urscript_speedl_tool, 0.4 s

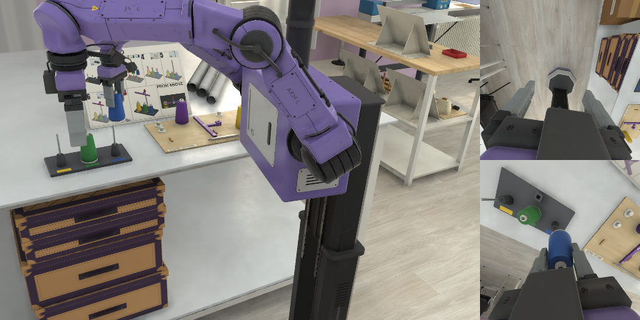R -389 601 1492, 0 100 1, 36 -1 93, 45. L -299 402 848, 0 100 0, -31 0 95, 94. Base. Camera 1689, 2 48 88, 100 -4 0

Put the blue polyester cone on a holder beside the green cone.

speedl(in_tool([0.006, -0.020, 0.020, 0.00, 0.00, 0.00]), a=5) # right
rq_move(160) # right
speedl(in_tool([0.000, -0.001, 0.000, 0.00, 0.00, 0.00]), a=5) # left
rq_move(0) # left
set_base([0.000, 0.000, 0.000])
